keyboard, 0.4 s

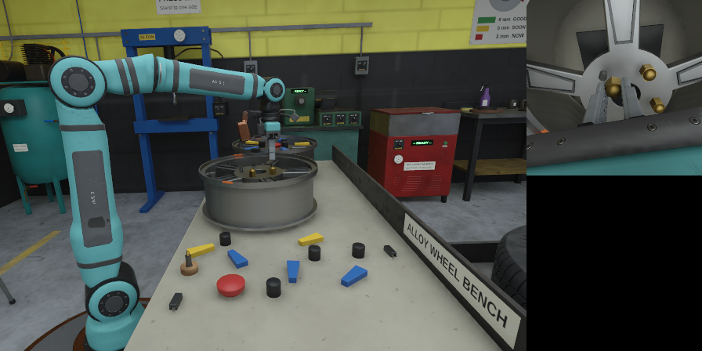R 20 242 1068, 0 100 0, 14 0 -99, 20. Base. Camera 435, -1 28 96, 100 3 0

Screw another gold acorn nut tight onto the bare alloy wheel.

> f10 w6 q4 x20
